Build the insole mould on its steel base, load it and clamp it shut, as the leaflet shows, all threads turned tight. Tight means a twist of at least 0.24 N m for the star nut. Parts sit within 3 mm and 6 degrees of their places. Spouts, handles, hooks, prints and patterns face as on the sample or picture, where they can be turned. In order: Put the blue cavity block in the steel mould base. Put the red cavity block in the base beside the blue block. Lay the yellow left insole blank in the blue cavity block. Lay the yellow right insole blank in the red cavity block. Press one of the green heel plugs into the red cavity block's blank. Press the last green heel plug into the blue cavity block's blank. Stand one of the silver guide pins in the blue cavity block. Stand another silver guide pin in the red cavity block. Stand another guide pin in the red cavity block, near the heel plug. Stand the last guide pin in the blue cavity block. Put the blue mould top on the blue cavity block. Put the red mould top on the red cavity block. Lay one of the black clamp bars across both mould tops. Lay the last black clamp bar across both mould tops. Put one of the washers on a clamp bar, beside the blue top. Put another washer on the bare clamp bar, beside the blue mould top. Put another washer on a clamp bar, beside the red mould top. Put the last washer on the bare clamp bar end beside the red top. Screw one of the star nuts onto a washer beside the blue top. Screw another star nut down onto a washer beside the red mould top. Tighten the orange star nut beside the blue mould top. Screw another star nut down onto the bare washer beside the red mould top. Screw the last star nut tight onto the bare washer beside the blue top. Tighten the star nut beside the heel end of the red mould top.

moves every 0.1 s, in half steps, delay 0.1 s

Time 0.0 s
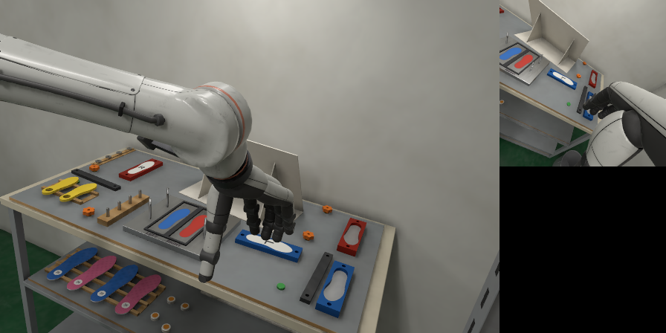C523 R507598388501600500553500585137t521485675i530648677m506649678r482650673l460647646e392523345

hold
Ri499500500m500498500
Ri497500500m500473498r500485502l500497502
Ri494500500m501437479r501441491l502469509
Ri493500499m502423446r502416458l509424494
Rm503445439r503430424l510414454
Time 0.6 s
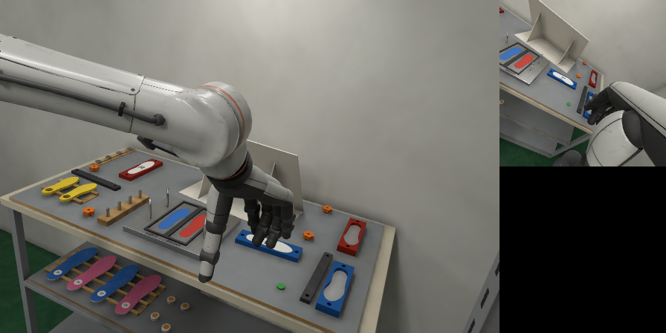C523 R507598388501600500553500585110t521484675i524647677m507584654r483588661l464609655e392523345

Rm502477457r502469435l506446436
Rm501495484r501494470l501486452
Rm500499491r501500497l500501478
Ri500501500m500500493r501500496l501501493
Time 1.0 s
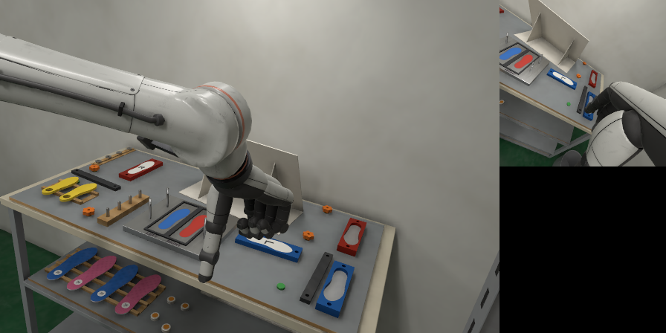C523 R507598388501600500553500585097t521484675i522643678m509562611r485556599l469555590e392523345

R498488510500502500500t500506501i500496500m500500495l501501495
R493472523498508501500t500511501i500490500
R489466538498516501500t500513501i500488500
R486470550495524503500t500513500i500489499
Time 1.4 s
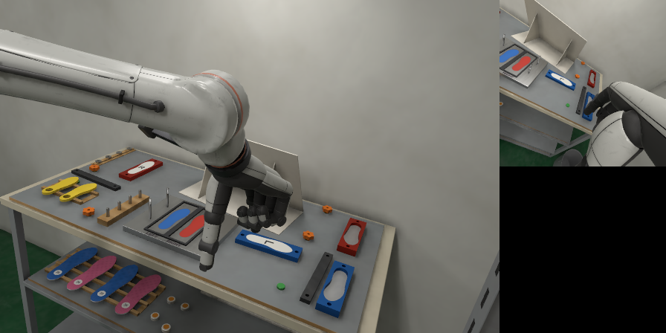C523 R506594392500600499558501581081t522495677i522633678m509562606r486557594l470556585e390523345

R484478558495530503500t500512500i500488500
R484482560495532503500t500512500i500488500
R482486557495532505500t500513500i500487500
R485488556497532505500t499512500i499488500
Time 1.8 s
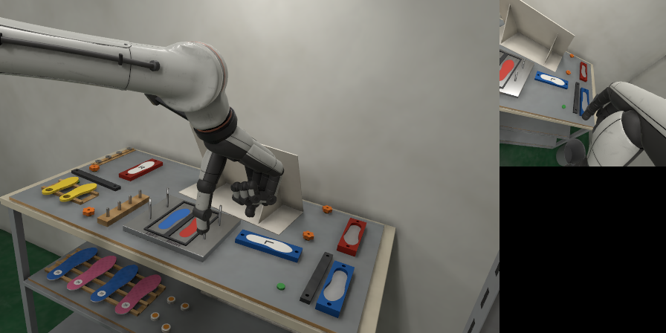C523 R502590404495600494575507565058t522510677i522618678m509562606r486557594l470556585e389523342

R484490558497532505500t500511500i500495500
R484490558497532505500t500501500
R484492558497532505500t501508499i501490499m500500498r500500498l500500499
R485492556499532506500t500501500i500497500m501500500r499500500l500499500
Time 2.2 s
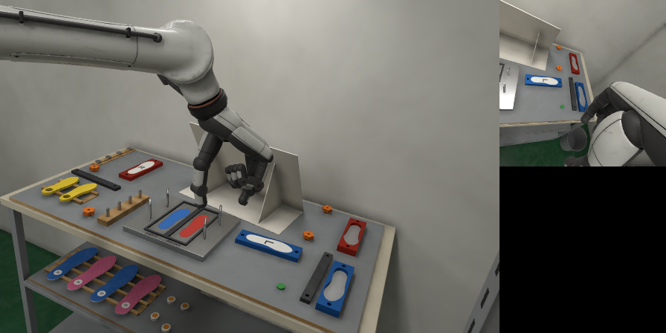C523 R499588417489599494589512545046t522519676i522610678m509562605r486557594l470556584e394523343

R485492556498532508500t500504500m500500501
R485492556498532508500m500500501r500500501l501500501
R485492556498532508500
R485492556498532508500
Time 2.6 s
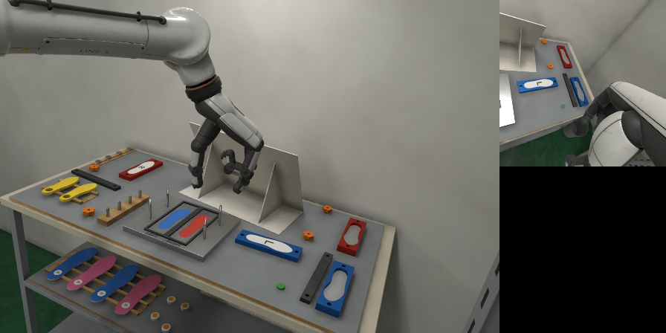C523 R495586429483598496596518521042t522523676i522609678m509562606r486557594l470555585e401523349

R485492554498532508500
R485492556500532508500
R485492554500530508500
R483492554500532508500
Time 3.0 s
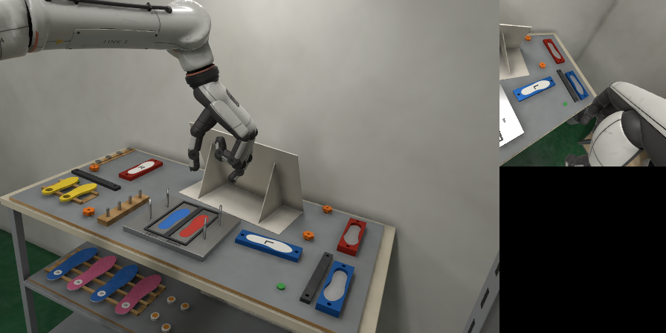C523 R492584442477597500597523497042t522523676i522609678m509562606r486557594l470556585e409524359

R484492552500532508500
R484492552503532507500
R485492554503530507500
R484492552502530509500
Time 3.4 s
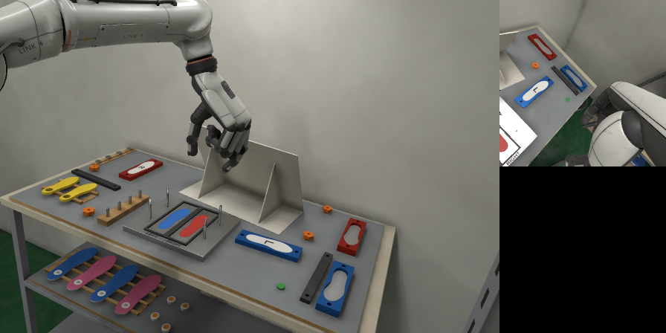C523 R489582454474596508592528474042t522523676i522609678m509562606r486557594l470556585e415528370

R483492554502532509500
R483492556504530507500
R483492554503524507500
R485492548501516504500
